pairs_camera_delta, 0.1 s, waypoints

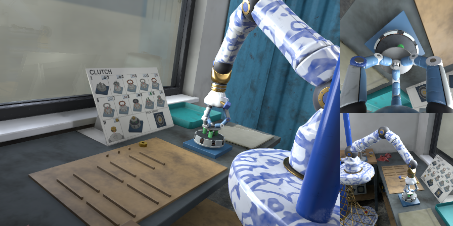R 166 56 1129, -13 95 27, -97 -18 17, 22, tips 0 -20 132, 16 10 131, -17 9 132. Base. Camera 426, 13 -96 -27

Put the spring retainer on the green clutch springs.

position x=-1 y=+3 z=+1 rotation rx=-0.1 ry=-0.2 rz=-0.3 grip=-15 thumb thumb_x=+0 thumb_y=+10 thumb_z=-6 index index_x=-15 index_y=-7 index_z=-11 middle middle_x=+13 middle_y=-9 middle_z=-10 | base forward=+0 left=+0 turn_left=+0.0
